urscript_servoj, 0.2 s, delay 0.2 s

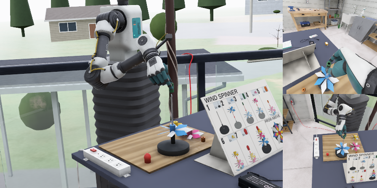R joints 9 40 116 9 -87 90, 487 -442 287, 47 17 -87, 35 -94 0, 4, tips 16 34 124, 16 62 126, 7 44 67, -10 42 59, -22 40 54. Torso joints 448. Base. Camera 1102 -1669 595, -51 83 -24, 86 51 -6
servoj([0.1505, 0.6958, 2.0276, 0.1640, -1.5257, 1.5691])
rq_move(243)
set_thumb([0.016, 0.034, 0.124])
set_index([0.016, 0.062, 0.126])
set_middle([0.007, 0.044, 0.067])
set_ring([-0.010, 0.042, 0.059])
set_little([-0.022, 0.040, 0.054])
set_torso([0.448])
set_base([0.000, 0.000, 0.0000])

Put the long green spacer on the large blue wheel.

servoj([0.1168, 0.6743, 2.0111, 0.1353, -1.4824, 1.5725])
rq_move(255)
set_thumb([0.016, 0.038, 0.123])
set_index([0.016, 0.056, 0.124])
set_middle([0.007, 0.044, 0.066])
set_little([-0.021, 0.041, 0.054])
set_base([0.000, 0.000, 0.0002])
